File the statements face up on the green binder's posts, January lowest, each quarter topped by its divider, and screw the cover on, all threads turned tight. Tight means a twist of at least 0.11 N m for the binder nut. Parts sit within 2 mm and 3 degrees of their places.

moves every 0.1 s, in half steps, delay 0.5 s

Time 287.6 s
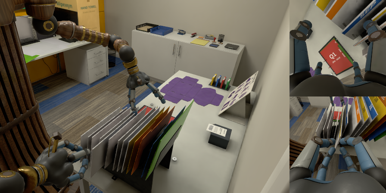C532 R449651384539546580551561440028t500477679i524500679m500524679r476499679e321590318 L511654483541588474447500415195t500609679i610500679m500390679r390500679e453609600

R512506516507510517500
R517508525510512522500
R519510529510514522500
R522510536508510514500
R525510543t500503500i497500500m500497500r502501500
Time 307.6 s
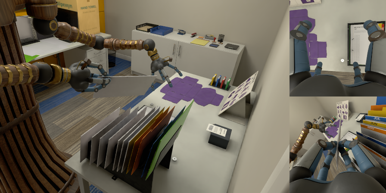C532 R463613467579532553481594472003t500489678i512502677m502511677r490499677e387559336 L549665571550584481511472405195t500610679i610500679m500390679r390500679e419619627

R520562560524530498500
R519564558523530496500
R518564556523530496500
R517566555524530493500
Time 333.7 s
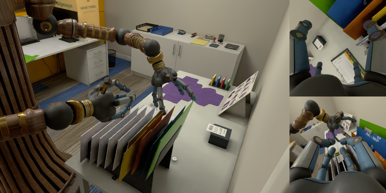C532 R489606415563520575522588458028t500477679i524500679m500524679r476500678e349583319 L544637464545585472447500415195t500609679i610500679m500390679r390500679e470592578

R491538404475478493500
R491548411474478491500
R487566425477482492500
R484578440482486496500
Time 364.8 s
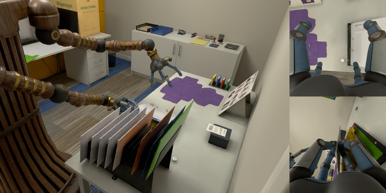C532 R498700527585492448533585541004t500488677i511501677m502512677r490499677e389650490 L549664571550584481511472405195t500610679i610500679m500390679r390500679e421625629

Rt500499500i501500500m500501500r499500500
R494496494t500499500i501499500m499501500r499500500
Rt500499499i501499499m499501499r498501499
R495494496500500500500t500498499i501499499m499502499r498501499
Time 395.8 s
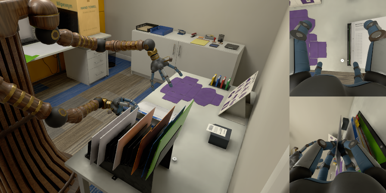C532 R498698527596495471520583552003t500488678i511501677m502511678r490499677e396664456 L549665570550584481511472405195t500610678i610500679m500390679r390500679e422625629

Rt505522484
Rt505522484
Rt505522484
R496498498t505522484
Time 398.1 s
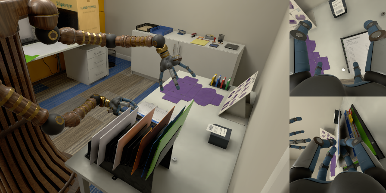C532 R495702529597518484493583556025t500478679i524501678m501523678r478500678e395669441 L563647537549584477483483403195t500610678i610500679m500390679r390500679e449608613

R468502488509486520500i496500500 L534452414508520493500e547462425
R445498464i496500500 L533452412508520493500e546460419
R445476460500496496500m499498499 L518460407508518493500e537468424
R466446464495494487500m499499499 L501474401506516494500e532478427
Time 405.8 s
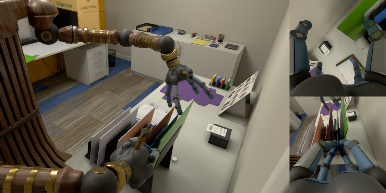C532 R510632373540546579532574441007t500487679i514500679m501513680r487500679e377593330 L562628458547584471447500415195t500610679i610500679m500390679r390500679e475590567

R508422493 L509514605497488502500
R510402494e528448514 L489526603495484503500
R512392493i468499476e536444519 L475538597493480504500
R514390492e539446524 L466542595491480505500
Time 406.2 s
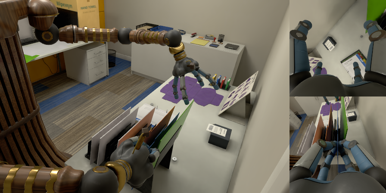C532 R510630373540547579532574440002t500489677i510500678m500511678r490499678e378591330 L573625476546583470447499415195t500610678i610500679m500390679r390500679e473588577

R514390492502500499500e538448527 L465544593491480505500
R514392492e543450531 L464546591491480505500
R513392490e543450535 L464544591493478504500
R513392495502502499500e544452537 L463546592494478506500
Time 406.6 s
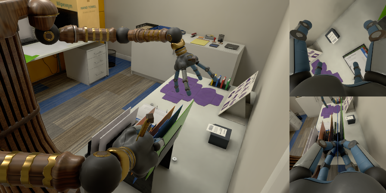C532 R513613372540547579532574440002t500489677i510500678m500511678r490499678e381580331 L574629499548583472456495410195t500610678i610500679m500390679r390500679e466595592

R514396504504504500500e537456537 L464542591492480507500
R508424539513510499500e499478507 L466542590492482507500
R500452573521518500500i468498476r532502476e463502475 L465542589494480506500
R489484587523522501500e447522459 L467538583493480504500
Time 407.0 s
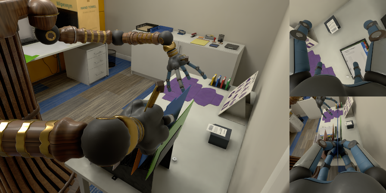C532 R517589369540547579532574441002t500489677i510500678m500510678r490499678e387567336 L567639519550583474471487405195t500610678i610500679m500390679r390500679e454605608

R479506588525520500500e447532459 L467536579493482504500
R473524591528520500500e449538462 L466540582494482506500
R472534596528522500500e449540467 L466542586494480506500
R469540600528522500500e456546472 L469538580493482504500
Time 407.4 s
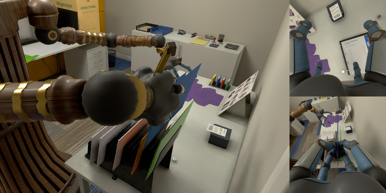C532 R520570375544542579528577443002t500489677i510500678m500510678r490499678e386560337 L560650540550583477487481403195t500610678i610500679m500390679r390500679e441613619

R467544599526522501500 L475530565495486503500
R466548598526522501500 L483518539498492504500
R466552595526522501500 L492506514499496503500
R467554592526522501500
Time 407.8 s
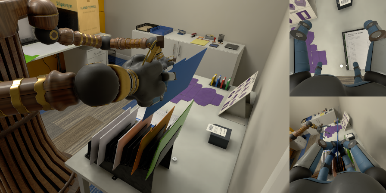C532 R517571395556529578519587454002t500489677i510500678m500510678r490499678e373566328 L553659559551584480502475403195t500610678i610500679m500390679r390500679e427621627

R467556592526522501500
R468556594526522501500i468497477r532503476
R469558591523520501500 L497498499
R471560590523520501500e554574527
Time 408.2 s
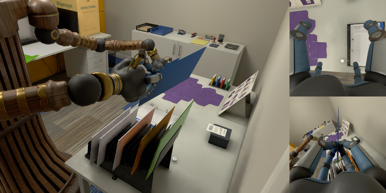C532 R512580417568515572511594469002t500489677i510500678m500510678r490499678e367572325 L549665571550584481511472405195t500610679i610500679m500390679r390500679e421625629

R471560587524522502500e562590536
R470562586523522503500e565602546
R472562585523522503500
R475564586524522502500
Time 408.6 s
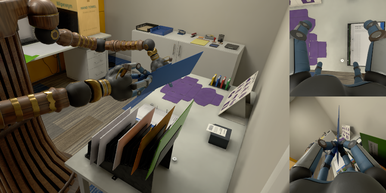C532 R506593437579504561506599486002t500489677i510500678m500510678r490499678e373580327 L549665571550584481511472405195t500610678i610500679m500390679r390500679e421625629

R475566586523522503500
R476568583523522503500
R477568582523522503500
R478570579523522503500
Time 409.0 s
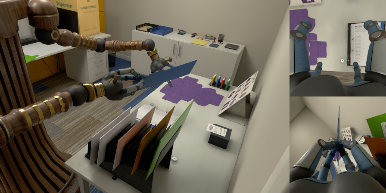C532 R501606456588496548503600503002t500489677i510500678m500510678r490499678e386601336 L549665571550584481512472405195t500610678i610500679m500390679r390500679e421625629

R478572579523522503500
R481574575524522505500
R482576574524522505500
R484578573523522503500t500522484i468496476m498468475
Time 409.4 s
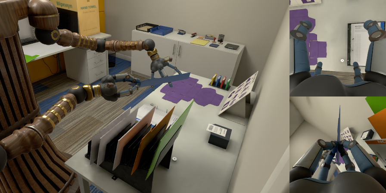C532 R496621474595493532501598520002t500489677i510500678m501510678r490499678e397630356 L549665571550584481512472405195t500610678i610500679m500390679r390500679e421625629

R485580571523522503500
R487584567521520504500e491552618
R491586565519518505500e491538611
R495586560515514506500e491528597
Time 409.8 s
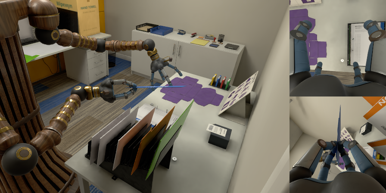C532 R493637491599493514502593536002t500489677i510500678m501510678r490499678e399654383 L549665571550584481512472405195t500610678i610500679m500390679r390500679e421625629

R497590555509508504500e492520578
R503592546504502502500e493512561
R509594541e496506553
R511586531501498502500e499504547
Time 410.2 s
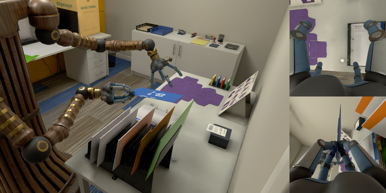C532 R490656506600496498505586550002t500489677i510500678m500510678r490499678e396666409 L549665571550584481512472405195t500610678i610500679m500390679r390500679e421625629

R510568522
R507540512
R502514503i468495476r532504476
hold
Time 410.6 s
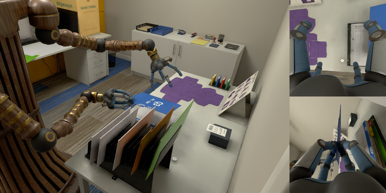C532 R490677518600499491506583555002t500489677i510500678m500510678r490499678e394670424 L549665571550584481512472405195t500610678i610500679m500390679r390500679e421625629

hold
hold
hold
hold
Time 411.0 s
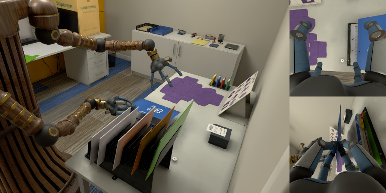C532 R492690522600499492505583555002t500489677i510500678m500510678r490499678e394671429 L549665571550584481512472405195t500610678i610500679m500390679r390500679e421625629

R498496497 L496496498
R497496495
hold
hold
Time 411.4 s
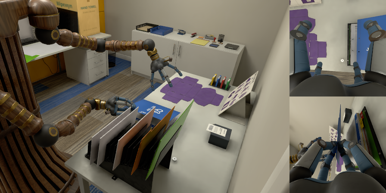C532 R493690522600500492504583555002t500489677i510500678m501510678r490499678e394671429 L549665571550584481511472405195t500610678i610500679m500390679r390500679e421625629

R499500503
R508508514500500500500i469494477
R517516525501500502500
R519520526504500502500
R515520522
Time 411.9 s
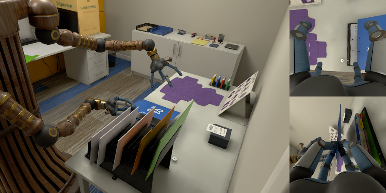C532 R493690522600500492504583555002t500489677i510500678m501510678r490499678e394671428 L549664570550584481511472405195t500610678i610500679m500390679r390500679e421625629

R506518510
R498514501
R495506496
R494500497
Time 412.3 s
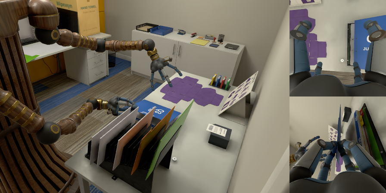C532 R496694526600501492503583556002t500489677i510500678m501510678r490499678e395669435 L549665571550584481512472405195t500610678i610500679m500390679r390500679e421625629

R494500497500500500500
R496504498498500501500
R497510499495500503500
R498514501493500504500
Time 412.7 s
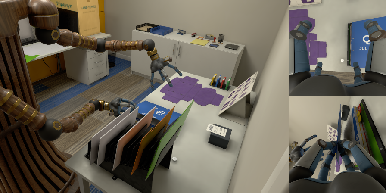C532 R497697528600501492503583556002t500489677i510500678m501510678r490499678e395669437 L549664570550584481511472405195t500610678i610500679m500390679r390500679e421625629

R498510501495500503500
hold
hold
hold
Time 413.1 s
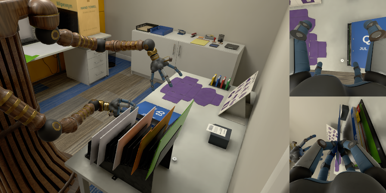C532 R497699527600503492502584555002t500489677i510500678m500510678r490499678e395669437 L549665571550584481511472405195t500610678i610500679m500390679r390500679e421625629

R499498498t500512493i483496490m499483489r517503490
Rt500499500i499500500m500499500r501500500
Ri501500500m500501500r499500500
Rt500499499i501500499m500501499r499500499
Rt500499499i501499499m500501499r499501499
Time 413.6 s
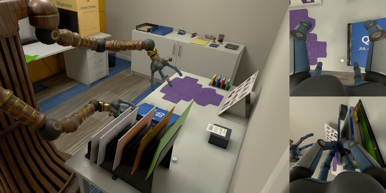C532 R497700528600504492501585553002t500489677i510500678m500510678r490499678e395669438 L549665571550584481511472405195t500610678i610500679m500390679r390500679e421625629

Rt500498499i502499499m500502499r498501499
Rt500491500i510499500m499510500r490501500
Rt500489501i512499500m499512500r487501500
Rt500494501i510500501m499509501r491501501
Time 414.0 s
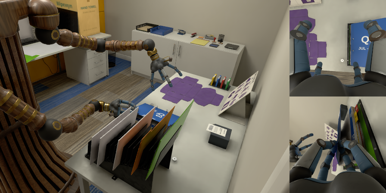C532 R497700528600504492501585553007t500486678i513501679m501513679r488499679e395669438 L549664571550584481511472405195t500610678i610500679m500390679r390500679e421625629

Ri504500501
R496502500502498508500i500500501
R490506503505494520500m501503502
R484506504507492528500m501503502
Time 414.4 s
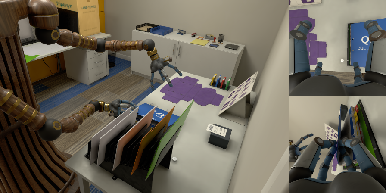C532 R497700528600504492501585553023t500478678i521500678m500520677r480500678e395669438 L549665571550584481511472405195t500610678i610500679m500390679r390500679e421625629

R484502504508492530500m501503502
R483502507510490529500e503498477 L496496498
R485504506510490529500m500499499
R487504505508492530500i499500499
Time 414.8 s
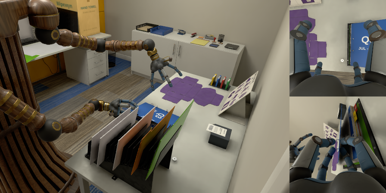C532 R496701528599512494493584554027t500476678i525500679m499523678r476500679e394670435 L549665571550584481511472405195t500610678i610500679m500390679r390500679e421625629

R485504506509492532500
R472500495507492524500i498500499
R448498470504496511500
R447480459500496500500i499500500 L489494488502506499500
